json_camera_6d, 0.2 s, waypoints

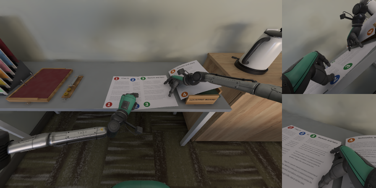R 174 -36 684, -47 64 60, -10 -72 69, 71, tips 15 -12 123, 15 105 124, 6 44 75, -10 40 67, -21 39 60. L -26 35 594, 27 -6 96, -21 97 12, 15, tips 15 -26 124, 15 -68 125, 7 -44 74, -10 -40 66, -22 -39 60. Base. Head 0 36. Camera 483, 0 -69 -72
{"right": {"position": [0.174, -0.036, 0.684], "rotation": [-0.875, -0.263, -0.406, -0.104, -0.718, 0.689], "gripper": 0.071, "thumb": [0.015, -0.012, 0.123], "index": [0.015, 0.105, 0.124], "middle": [0.006, 0.044, 0.075], "ring": [-0.010, 0.040, 0.067], "little": [-0.021, 0.039, 0.060]}, "left": {"position": [-0.026, 0.035, 0.594], "rotation": [0.940, 0.238, -0.247, -0.215, 0.970, 0.116], "gripper": 0.015, "thumb": [0.015, -0.026, 0.124], "index": [0.015, -0.068, 0.125], "middle": [0.007, -0.044, 0.074], "ring": [-0.010, -0.040, 0.066], "little": [-0.022, -0.039, 0.060]}, "base": [0.000, 0.000, 0.000], "head": [-0.002, 0.626]}

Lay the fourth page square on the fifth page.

{"right": {"position": [0.179, -0.014, 0.668], "rotation": [-0.863, -0.289, -0.414, -0.095, -0.713, 0.695], "gripper": 0.072, "thumb": [0.015, -0.013, 0.124], "index": [0.014, 0.106, 0.123], "middle": [0.006, 0.044, 0.075], "ring": [-0.010, 0.040, 0.067], "little": [-0.021, 0.039, 0.059]}, "left": {"position": [-0.025, 0.035, 0.596], "rotation": [0.940, 0.239, -0.245, -0.216, 0.969, 0.116], "gripper": 0.022, "thumb": [0.015, -0.019, 0.124], "index": [0.015, -0.068, 0.125], "middle": [0.007, -0.044, 0.074], "ring": [-0.010, -0.040, 0.066], "little": [-0.021, -0.039, 0.060]}, "base": [0.000, 0.000, 0.000], "head": [-0.002, 0.626]}
